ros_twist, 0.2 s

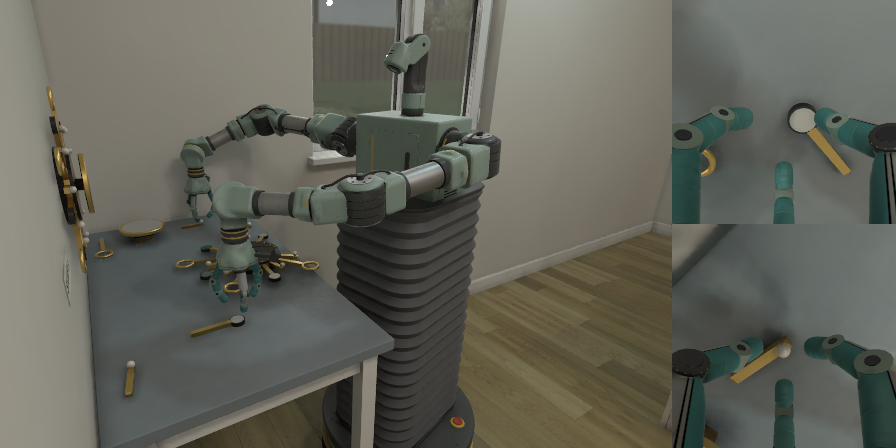R 317 -720 881, 0 0 -100, -16 99 0, 42, tips 0 -29 147, 25 14 146, -25 15 146. L 562 -81 895, -1 -1 -100, 38 93 -1, 60, tips 0 38 147, 33 -19 147, -33 -19 147. Base. Camera 1022 684 1404, -67 -66 -35, -70 71 1

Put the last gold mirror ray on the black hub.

right_twist: {linear: {x: 0.000, y: 0.000, z: 0.000}, angular: {x: 0.00, y: 0.00, z: 0.00}}
right_gripper: {position: 0.042}
right_thumb: {thumb_x: 0.000, thumb_y: 0.000, thumb_z: 0.000}
right_index: {index_x: 0.000, index_y: 0.000, index_z: 0.000}
right_middle: {middle_x: 0.000, middle_y: 0.000, middle_z: 0.000}
left_twist: {linear: {x: 0.037, y: 0.019, z: -0.032}, angular: {x: 0.01, y: -0.02, z: -0.05}}
left_gripper: {position: 0.061}
left_thumb: {thumb_x: 0.000, thumb_y: 0.000, thumb_z: 0.000}
left_index: {index_x: 0.000, index_y: 0.000, index_z: 0.000}
left_middle: {middle_x: 0.000, middle_y: 0.000, middle_z: 0.000}
cmd_vel: {linear: {x: 0.000, y: 0.000}, angular: {z: 0.00}}
